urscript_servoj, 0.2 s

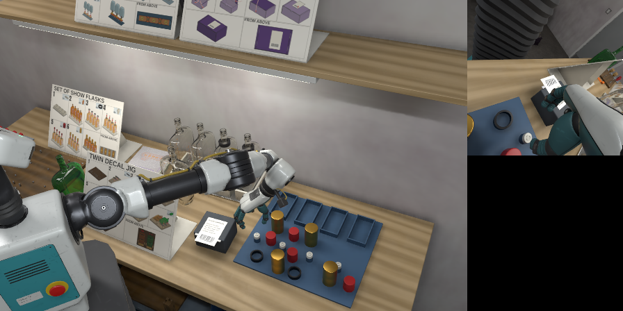R joints -43 88 60 148 -73 -130, 165 -614 132, 0 0 -100, 26 96 0, 58, tips 15 10 124, 23 83 125, 6 83 126, -10 40 66, -21 39 60. Torso joints 451. Base. Camera -814 -241 1328, 72 -24 -65, -38 -92 -8
servoj([-0.7464, 1.5300, 1.0543, 2.5859, -1.2660, -2.2675])
rq_move(102)
set_thumb([0.015, 0.010, 0.124])
set_index([0.023, 0.083, 0.125])
set_middle([0.006, 0.083, 0.126])
set_ring([-0.010, 0.040, 0.066])
set_little([-0.021, 0.039, 0.060])
set_torso([0.451])
set_base([0.000, 0.000, 0.0000])

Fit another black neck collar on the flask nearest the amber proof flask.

servoj([-0.8407, 1.5241, 1.0950, 2.5739, -1.2583, -2.4276])
set_base([0.000, 0.000, 0.0002])
